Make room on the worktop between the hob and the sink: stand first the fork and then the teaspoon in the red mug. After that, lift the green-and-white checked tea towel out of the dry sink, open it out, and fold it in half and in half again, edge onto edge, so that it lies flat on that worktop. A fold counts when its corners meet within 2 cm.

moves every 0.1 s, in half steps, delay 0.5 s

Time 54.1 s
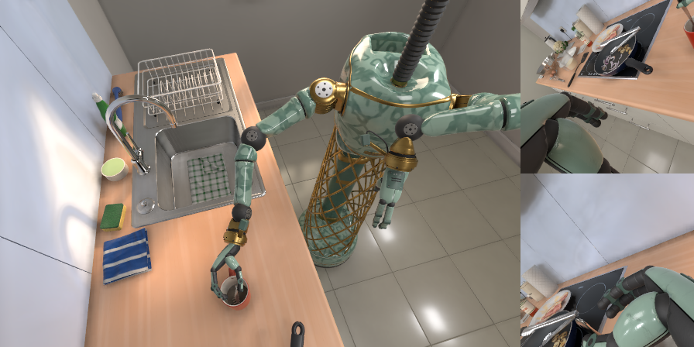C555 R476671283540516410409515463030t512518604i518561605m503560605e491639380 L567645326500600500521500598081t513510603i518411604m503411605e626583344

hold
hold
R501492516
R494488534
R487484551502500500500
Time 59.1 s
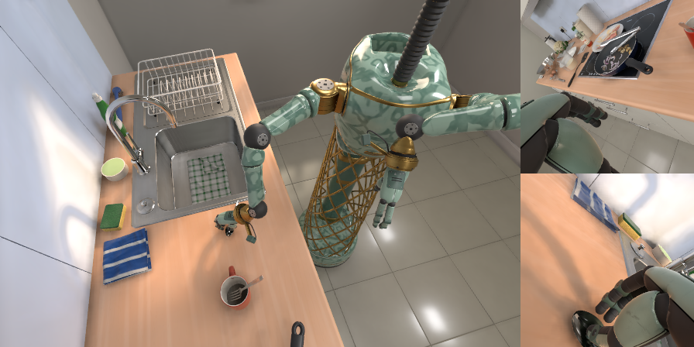C555 R463711341488599502403488519015t513526604i518554605m503554605e494628371 L567645326500600500521500598081t513510603i518411604m503411605e626583344

Rt500505500i500501500
Rt500506500m500501499
R502500502t500503499i500497499m500497499
Rt501509496i499492497m500494498
Rt502514493i499488496m500492497
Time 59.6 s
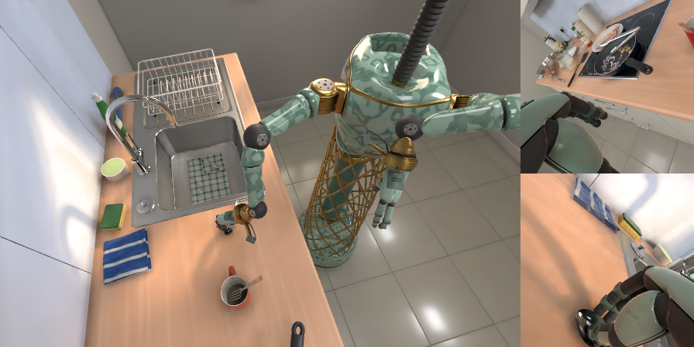C555 R463712341488599502403488519007t513531605i518550606m503549606e494628371 L567645326500600500521500598081t513510603i518411604m503411605e626583344

Rt502515493i499489496
Rt501511495m501495498
hold
hold
Ri500491497
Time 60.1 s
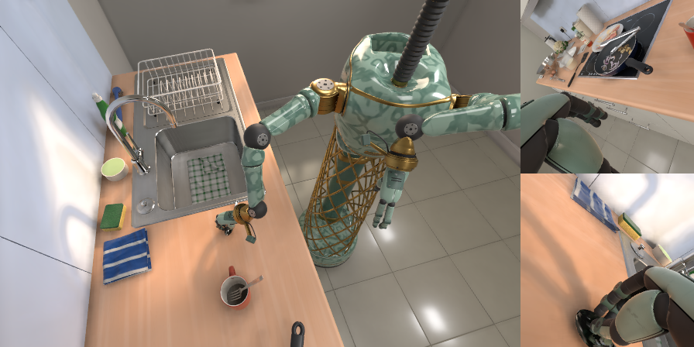C555 R462712341488599502403488519000t513538603i517548604m503548605e494628371 L567645326500600500521500598081t513510603i518411604m503411605e626583344

hold
hold
hold
hold
hold
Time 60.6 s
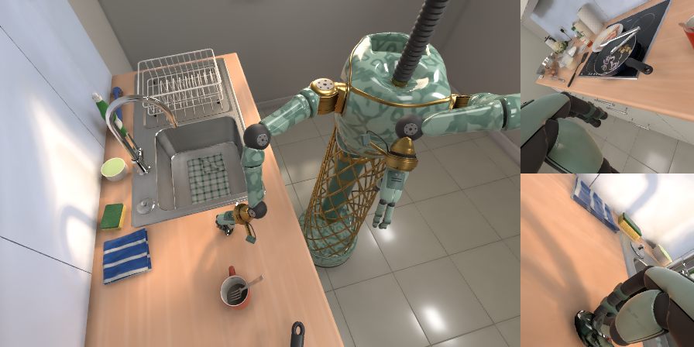C555 R462712341488599502403488519000t513539602i517547604m504547605e494628371 L567645326500600500521500598081t513510603i518411604m503411605e626583344

R502488502
R504478504
R504474504
R504474502
R504484502
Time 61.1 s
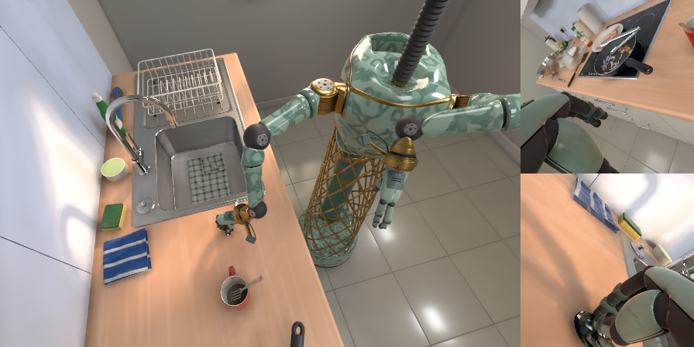C555 R462712341488599502403488519000t513539602i517547605m504547605e494628371 L567645326500600500521500598081t513510603i518411604m503411605e626583344

hold
hold
hold
R504490498496498500500
R504478492492498502500
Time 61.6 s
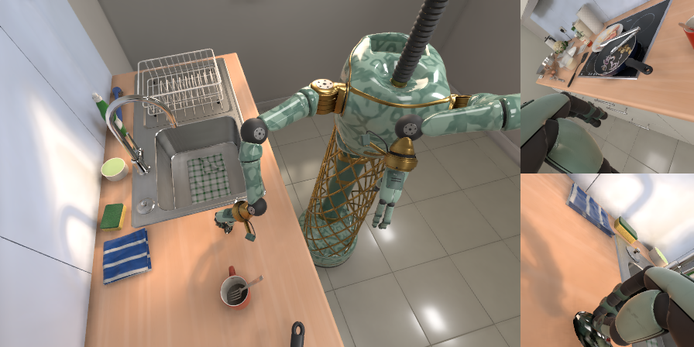C555 R463706341488599502403488519000t513539602i517547605m504547605e493624373 L567645326500600500521500598081t513510603i518411604m503411605e626583344

R507468486486496501500
R509458483480496501500
R509446477474494502500
R510438471470492502500
R510434467468492502500
R510432465466492502500
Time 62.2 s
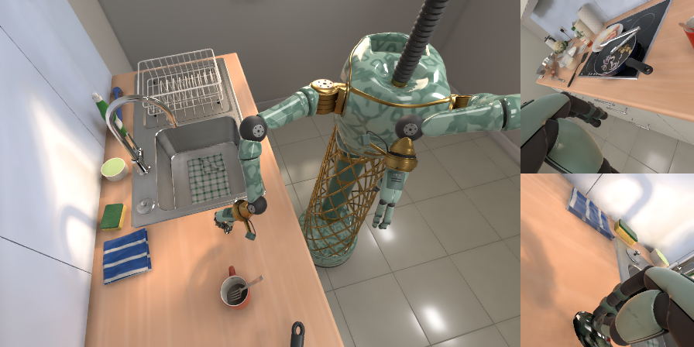C555 R463703339488599498402488518000t513539602i517547605m504547605e492621375 L567645326500600500521500598081t513510603i518411604m503411605e626583344

R510432465466492502500
R510432465466492502500
R510434463466492502500e492500526
R510436463466492504500
R513440459466492504500
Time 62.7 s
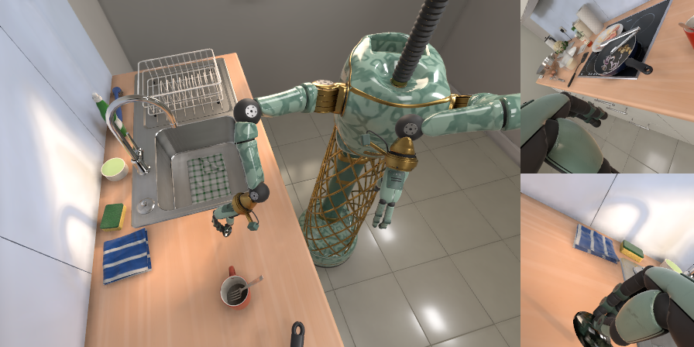C555 R465687329487595470401491514000t513539602i517547605m504547605e488614384 L567645326500600500521500598081t513510603i518411604m503411605e626583344

R513448453466490502500
R513456447466490502500
R516464441464492502500
R516472433464492502500t502510496i500491496m500495498
R516478431466492504500
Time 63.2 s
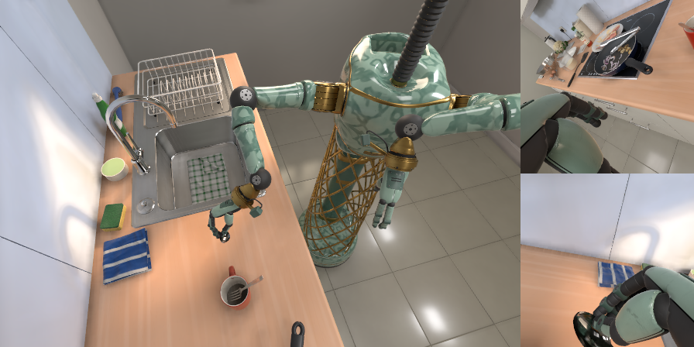C555 R467669317489580440401493509000t513539602i517547605m504547605e486613391 L567645326500600500521500598081t513510603i518411604m503411605e626583344

R518482431466492504500
R516484433468492502500
R513484443472492500500
R513486455478494501500
R510490469484496501500
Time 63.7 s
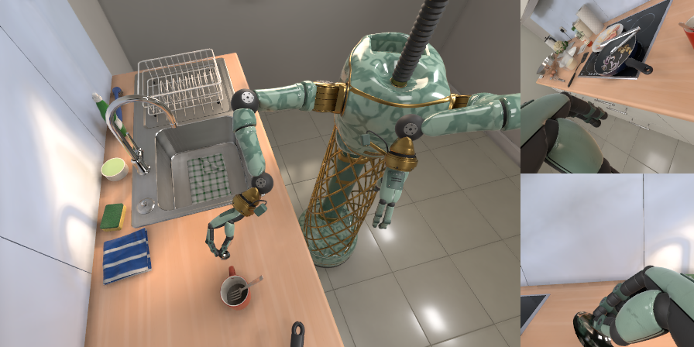C555 R470658299494555417400494503000t513538603i518546604m504546605e489613383 L567645326500600500521500598081t513510603i518411604m503411605e626583344

R507494480488498501500
R506496492
hold
hold
hold
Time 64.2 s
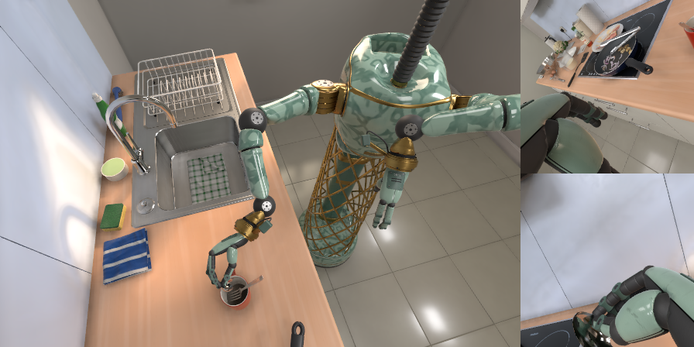C555 R474653282499533405400493498000t513538603i518546604m504546605e494618372 L567645326500600500521500598081t513510603i518411604m503411605e626583344

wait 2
R504498504
R504496506
hold
R504498504
hold
R504502504
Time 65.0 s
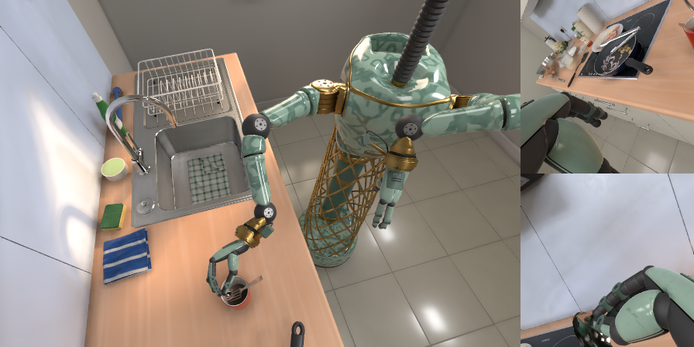C555 R474653280500529404400492498000t513538603i518546604m504546605e494619371 L567645326500600500521500598081t513510603i518411604m503411605e626583344

R501512510
R499524518
R497540524
R496554526t503511495m500495497
R501560522
R503560516
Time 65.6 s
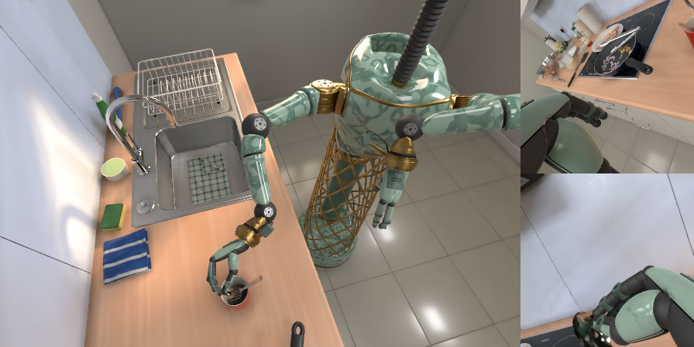C555 R474654281500529404400492498000t513538603i518546604m504546605e494619371 L567645326500600500521500598081t513510603i518411604m503411605e626583344

R503558512
R503554512
R505544512
R503532510
R504526508
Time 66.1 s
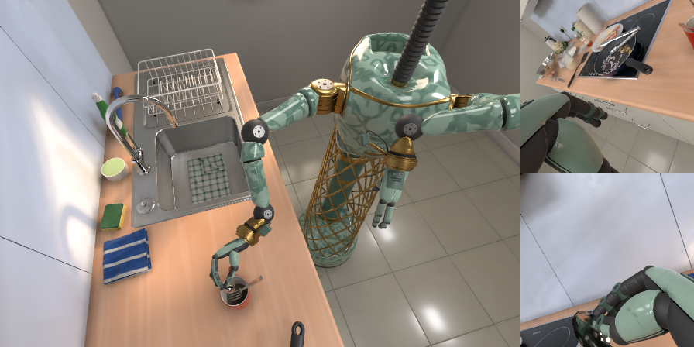C555 R473668286500529404400492498000t514538603i518546604m504546604e494627371 L567645326500600500521500598081t513510603i518411604m503411605e626583344

R504522508
R504512506
hold
hold
hold
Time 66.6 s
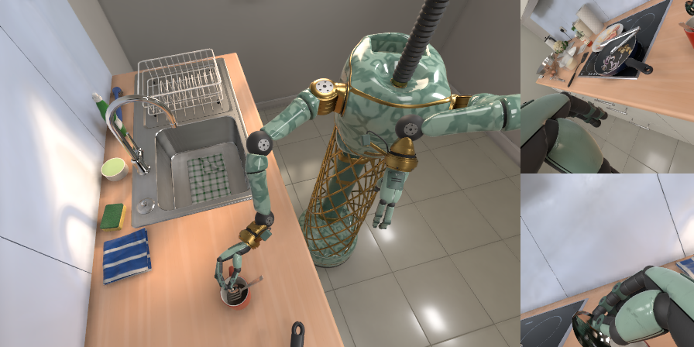C555 R473680288500529404400492498000t514538603i518546604m504546604e496634369 L567645326500600500521500598081t513510603i518411604m503411605e626583344

hold
Rt501508497i499493497m500497499
Rt500503499i500498499m500499500
Rt500499500i500501500m500501500
Rt500498500i500502500m500502500
Rt500497500i500503500m500503500
Rt500496500i500504500m500504500
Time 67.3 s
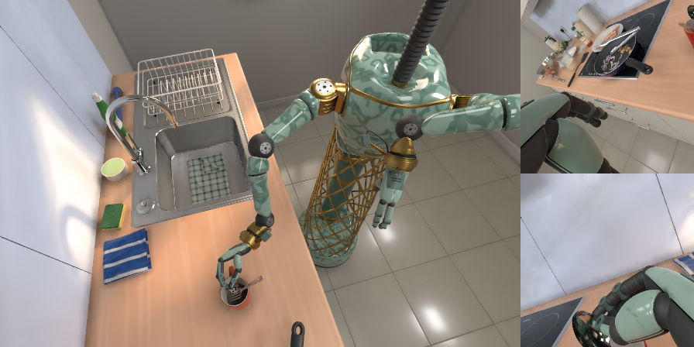C555 R473682288500529404400492498000t514538603i518546604m503546604e497635369 L567645326500600500521500598081t513510603i518411604m503411605e626583344

Rt500485501i500512501m500512500
Rt500485501i500510501
Rt499488501
Ri499503500
Rt500497500
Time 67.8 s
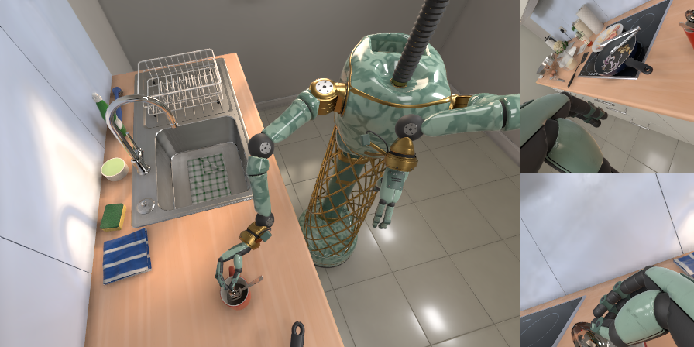C555 R473682288500529404400492498002t513535603i518550604m503549605e497635369 L567645326500600500521500598081t513510603i518411604m503411605e626583344

Rt500498500m500501500
hold
hold
hold
hold
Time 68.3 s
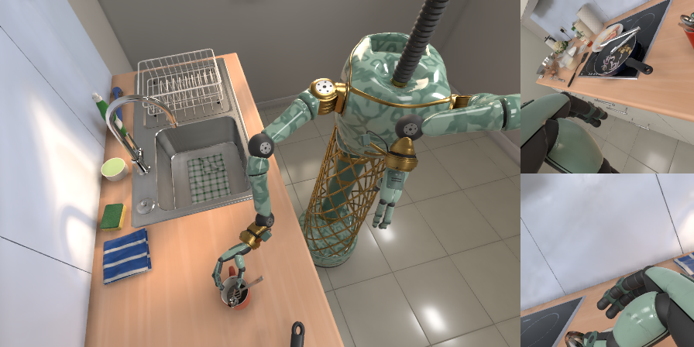C555 R473682288500529404400492498029t513519604i518560605m503560605e497635369 L567645326500600500521500598081t513510603i518411604m503411605e626583344

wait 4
R503490516
R504482532
R503476550
R500470562e467476550
R496474568506500500500e466478562
R490480572512502499500
R483486577520504497500
R479490585526506498500
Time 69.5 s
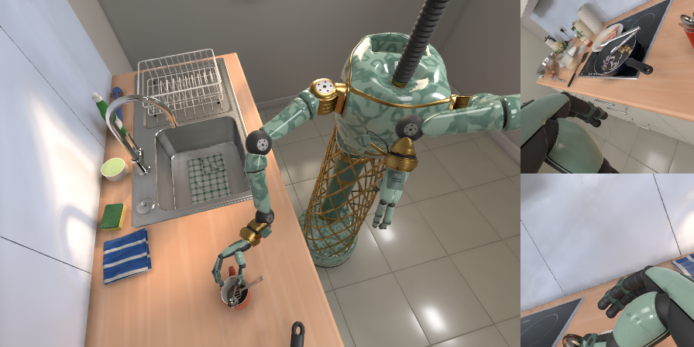C555 R473680292500529404400492498030t513518604i518560605m503561605e493631374 L567645326500600500521500598081t513510603i518411604m503411605e626583344

R474494597530508498500
R472494604534508496500
R471494606534508494500
R471494606534508496500e528530608
R470496606536508496500
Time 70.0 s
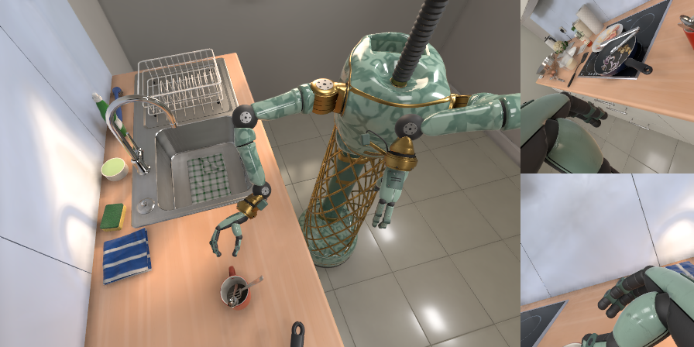C555 R469675313498541409400494500030t513518604i518560605m503561605e484625396 L567645326500600500521500598081t513510603i518411604m503411605e626583344

R470496606536508496500
R470498604534508496500
R470502606536508496500
R469510608534506496500
R469520608530506496500
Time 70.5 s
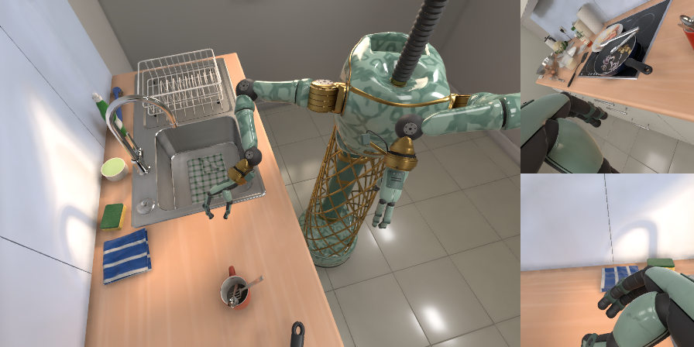C555 R461674342494567426400498506030t513518604i518560605m503561605e489631428 L567645327500600500521500598081t513510603i518411604m503411605e626583344

R469530608528506498500
R471538606526506498500
R474542605524506497500
R474542605524506497500
R472542604524506497500
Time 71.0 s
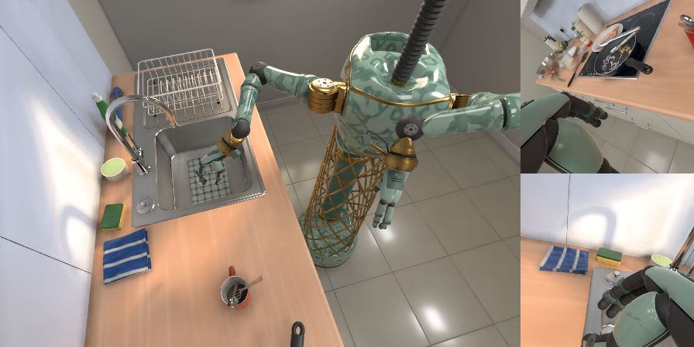C555 R451676372494587452401499512030t513518604i518560605m503561605e499627443 L567645326500600500521500598081t513510603i518411604m503411605e626583344

R472542604524506497500
R474542605524506497500
R474540601524506497500e487508489
R477534589520506499500
R481530575518504499500
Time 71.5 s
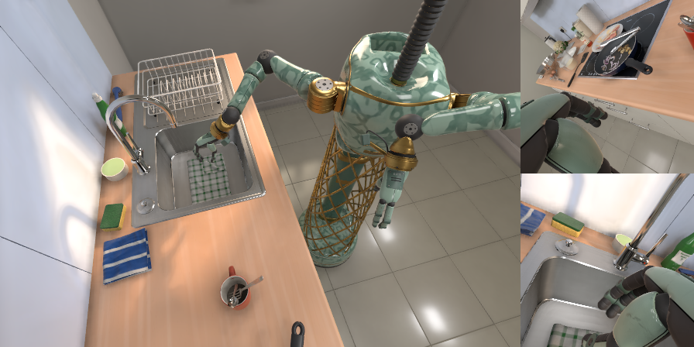C555 R443687402494596474401499517030t513518604i518560605m503561605e503622447 L567645326500600500521500598081t513510603i518411604m503411605e626583344

R487522555514502499500
R494512536508502498500
R499504518504502500500
hold
hold
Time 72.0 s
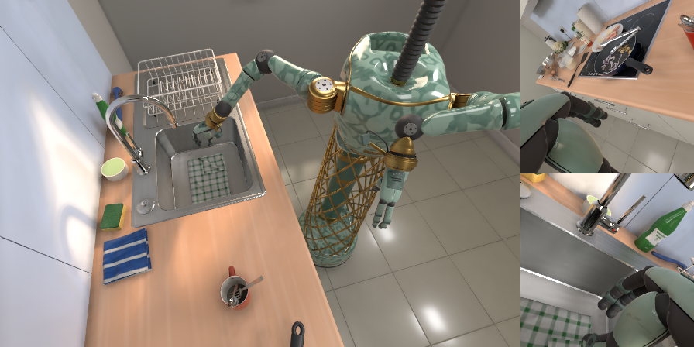C555 R435699429496600495402497522030t513518604i518560605m503561605e501623445 L567645326500600500521500598081t513510603i518411604m503411605e626583344

hold
hold
R504500500
R504502498
hold
